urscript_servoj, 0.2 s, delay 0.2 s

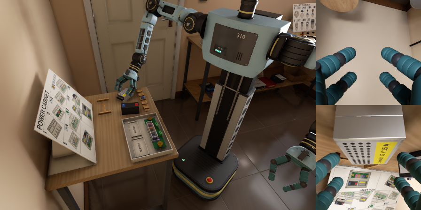R joints 5 101 -63 109 -82 -17 77, 399 -459 55, 73 14 -67, -18 98 0, 70, tips 18 -43 131, 19 43 131, -19 43 131, -19 -43 131. L joints 101 117 -128 127 57 -22 -75, 422 410 152, 76 -13 -64, 17 99 0, 30, tips 19 23 131, 19 -23 131, -19 -24 131, -19 23 131. Torso joints 767. Base. Camera 935 346 733, -56 -53 -64, -70 71 2
servoj([0.0817, 1.7644, -1.0983, 1.9045, -1.4244, -0.2947, 1.3480]) # right
rq_move(95) # right
set_thumb([0.018, -0.043, 0.131]) # right
set_index([0.019, 0.043, 0.131]) # right
set_middle([-0.019, 0.043, 0.131]) # right
set_ring([-0.019, -0.043, 0.131]) # right
servoj([1.7702, 2.0365, -2.2260, 2.2206, 0.9886, -0.3910, -1.3156]) # left
rq_move(186) # left
set_thumb([0.019, 0.023, 0.131]) # left
set_index([0.019, -0.023, 0.131]) # left
set_middle([-0.019, -0.024, 0.131]) # left
set_ring([-0.019, 0.023, 0.131]) # left
set_torso([0.767])
set_base([0.000, 0.000, 0.0000])

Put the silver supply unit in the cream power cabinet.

servoj([0.0760, 1.7329, -1.1006, 1.8810, -1.4210, -0.2984, 1.3286]) # right
rq_move(94) # right
set_ring([-0.019, -0.042, 0.131]) # right
servoj([1.7693, 2.0361, -2.2254, 2.2200, 0.9903, -0.3907, -1.3165]) # left
set_base([0.000, 0.000, 0.0001])
